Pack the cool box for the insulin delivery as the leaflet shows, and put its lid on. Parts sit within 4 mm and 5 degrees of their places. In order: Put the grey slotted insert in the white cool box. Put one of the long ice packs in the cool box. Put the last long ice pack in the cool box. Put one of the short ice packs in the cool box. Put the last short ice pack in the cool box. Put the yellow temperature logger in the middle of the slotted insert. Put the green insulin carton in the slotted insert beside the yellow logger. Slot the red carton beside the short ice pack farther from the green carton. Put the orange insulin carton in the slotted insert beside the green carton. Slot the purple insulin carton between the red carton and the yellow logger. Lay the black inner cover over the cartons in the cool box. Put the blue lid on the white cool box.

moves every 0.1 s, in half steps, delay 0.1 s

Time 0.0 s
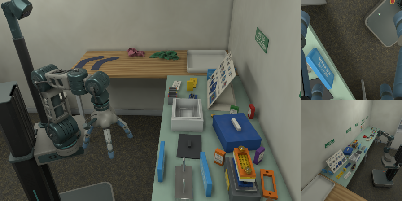C531 R445668448500600500472500596160t500407658i593500658m500593658r407500658e384612484

hold
R500494500
R500484500e500484500
R500476500e500474500
R500478500e500474500
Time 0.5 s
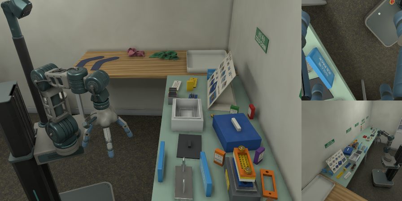C531 R445666448500600500472500596160t500407658i593500658m500593658r407500658e384611484

hold
hold
hold
hold
R500494500t500502500i498500500m500498500r502500500
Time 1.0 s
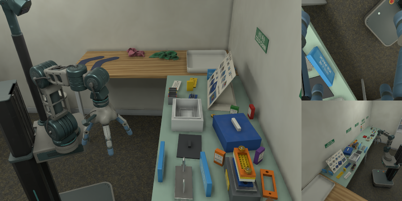C531 R445664448500600500472500596160t500407658i593500658m500593658r407500658e384608484

R500490500t500512500i488500500m500488500r512500500
hold
Rt500511499i489500499m500489499r511500499
Rt500511499i490500499m500490499r510500499
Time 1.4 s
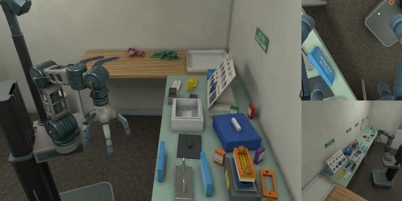C531 R445663448500600499472500596148t500417658i584500658m500584658r416500658e384608484

Rt500512500i489500500m500489500r511500500
R499498502t500513500i488500500m500488500r512500500
Rt500511500i488500500m500488500r512500500
Rt500505500i490500500m500490500r510500500
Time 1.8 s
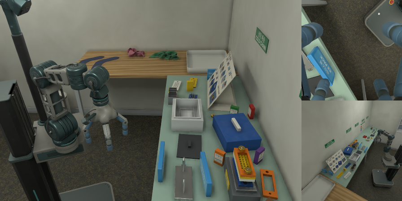C531 R445663448500600499472500596121t500431657i572500658m500572658r428500658e384608484

Rt500504500i495500500m500495500r505500500
R500500500500500500500t500503500 B503500501
Rt500508500i491500500m500491500r509500500 B513500506
Rt500501500i498500500m500498500r502500500 B528500514
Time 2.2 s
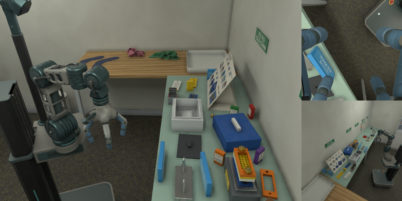C531 R445663448500600500472500596106t500438657i563500658m500563658r437500658e384608484

Rt500498500 B542501521
Rr497500500 B550501526
Rm500502500 B552501526
Ri501500500 B549501523
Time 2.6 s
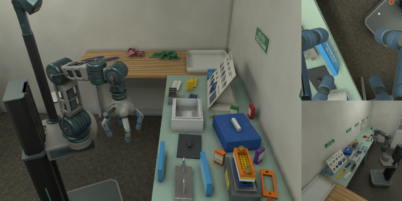C531 R465663458500600500466500594102t500439657i560500658m500560658r440500658e402608491

B540501519
B526500512
hold
hold
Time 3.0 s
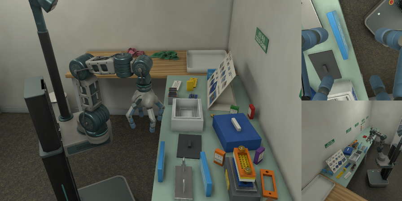C531 R486663471500600499461500592104t500438657i561500658m500561658r439500658e420608499

hold
hold
hold
hold
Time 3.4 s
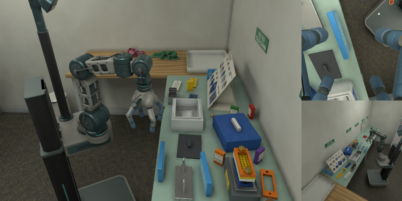C531 R485663470500600499461500592104t500438657i561500658m500561658r439500658e420608499

hold
hold
hold
Re505500512
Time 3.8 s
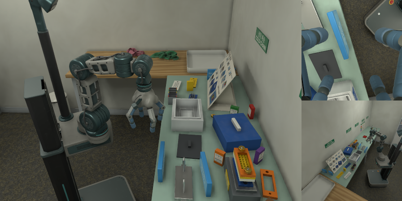C531 R485663470500600499461500592104t500438657i561500658m500561658r439500658e420608499

Re511500523
Re513500529
Re514502529
Re516502530
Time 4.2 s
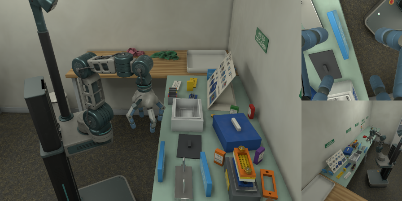C531 R485663470500600500461500592104t500438657i561500658m500561658r439500658e422608503

Re517500529
R501500507e515500528
R504506515e513502529
R509510522500498500500e513502533
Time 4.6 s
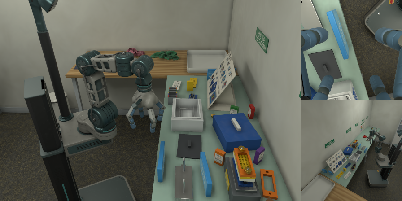C531 R485664471500600500461500592104t500438657i561500658m500561658r439500658e425608509

R510512525e513500538
R505512527e506500532
R504512529
R512526553500498500500
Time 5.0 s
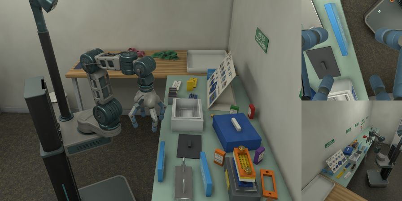C531 R487667477500600500460500592104t500438657i561500658m500561658r439500658e427609516

R522538587
R529542608499496502500
R531538613
R531534613500498500500
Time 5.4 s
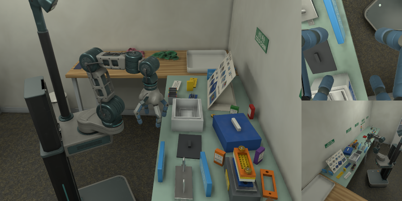C531 R491674495499600499458500591104t500438657i561500658m500561658r439500658e425610521

R530528615501498498500
R532524616
R532522616500496500500
R532524616
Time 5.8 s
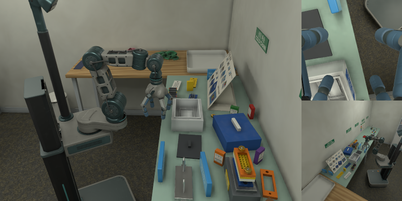C531 R498680519500600499457501590104t500438657i561500658m500561658r439500658e426610527

R530524615503496499500
R528526614503494499500
R529526613503492499500
R531528613501492498500
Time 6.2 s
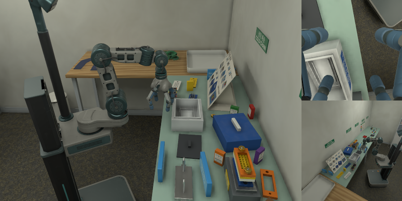C531 R504686544500600499454501589104t500438657i561500658m500561658r439500658e433609533

R529528613501490498500
R526530613503488499500
R527532612503488499500
R527532612501488498500
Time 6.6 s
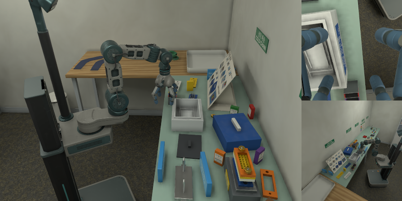C531 R510692568500600499447500585104t500438657i561500658m500561658r439500658e444608542

R526530613501488498500
R526528615503490499500
R528526614503492499500
R530524615
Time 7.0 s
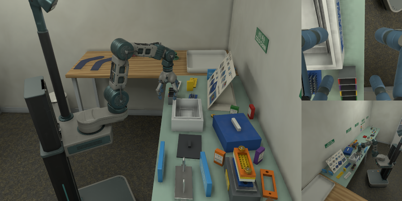C531 R516699592500600500441500581104t500438657i561500658m500561658r439500658e456610555

R530524615501496498500
R527528612
R526532605503496499500
R525532590
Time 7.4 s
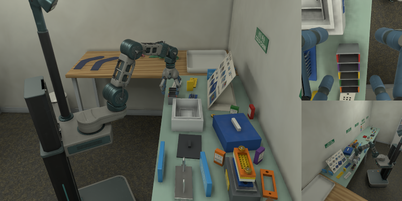C531 R521704616500600499439500579104t500438657i561500658m500561658r439500658e466617572

R523528571500496500500
R515516543501498498500
hold
hold
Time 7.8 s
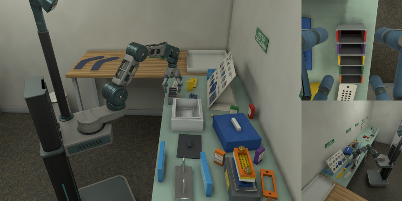C531 R525709630500600499437500578104t500438657i561500658m500561658r439500658e472625584

hold
hold
R505518522
R506536541
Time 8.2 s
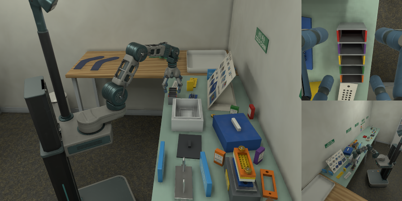C531 R525709630500600500437500578104t500438657i561500658m500561658r439500658e472625584

R505550540
R503550521500500500500
R501544507
R501540503
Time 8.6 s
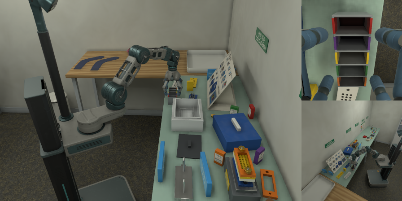C531 R526719636500600500437500578104t500438657i561500658m500561658r439500658e475631590

R499526502
hold
hold
hold
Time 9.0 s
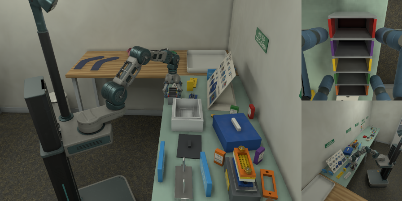C531 R526724637500600500437500578104t500438657i561500658m500561658r439500658e476633591

hold
Rt500512500i488500500m500488500r512500500
hold
Rt500512500i488500500m500488500r512500500
Rt500501500i499500500m500499500r501500500
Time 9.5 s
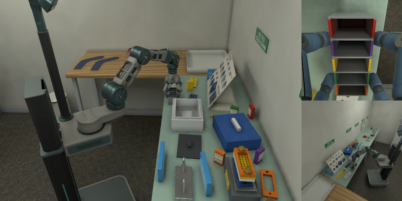C531 R526724637500600500437500578086t500448657i553500658m500553658r447500658e476633591

Rt500504499i492500498m500493498r507500498
Rt500509498i484500497m500485497r514500497
Rt500512498i481500496m500481496r518500496
Rt500511498
R501490498
R501476498
R500458500
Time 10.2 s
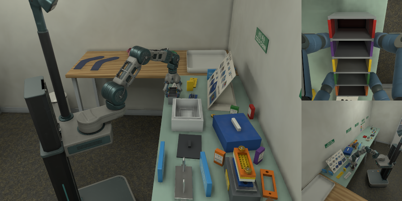C531 R526723637500600500437500578082t500450657i551500657m500551657r449500657e476633591

R500444500
R504436493
R509432478
R518430455
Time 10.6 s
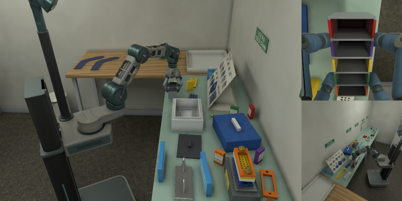C531 R526711636500600500437500578082t500450657i551500657m500551657r449500657e474630589

R526430435
R530438417
R529456405499502502500
R527474395
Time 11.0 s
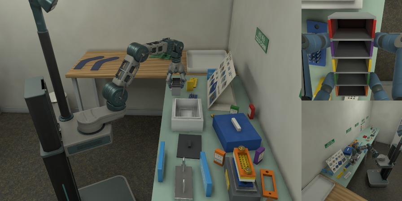C531 R532697621500600500437500578082t500450657i551500657m500551657r449500657e473624580

R527486391500502500500
R528494389
R530500390
R528504393
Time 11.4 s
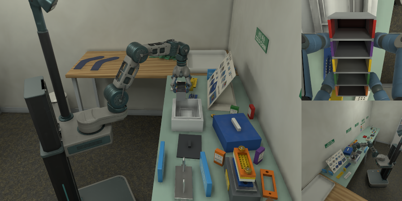C531 R537695598500600500438500579082t500450657i551500657m500551657r449500657e474620567

R525504399
R522504410500498500500
R517506426
R510506449
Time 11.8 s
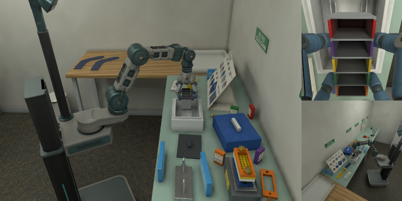C531 R543696578500600501438499578082t500450657i551500657m500551657r449500657e475618555

R504504478
R502500496
hold
hold
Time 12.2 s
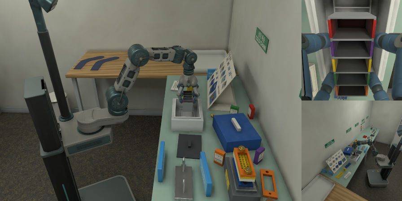C531 R544696573500600500438500578082t500450657i551500657m500551657r449500657e476618552

R497520501
R496544503
R497556501
R498556499498500499500
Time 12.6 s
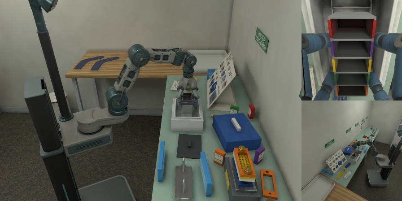C531 R543702573500600500438500578082t500450657i551500657m500551657r449500657e476618553

R498552499
R500548500
R500536500
R501528498
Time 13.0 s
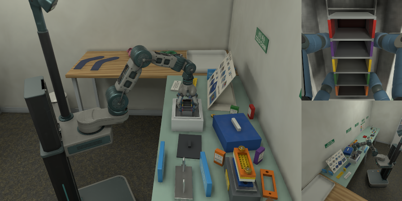C531 R543713573500600499437500578082t500450657i551500657m500551657r449500657e479620554

R500522500
R500520500
hold
hold
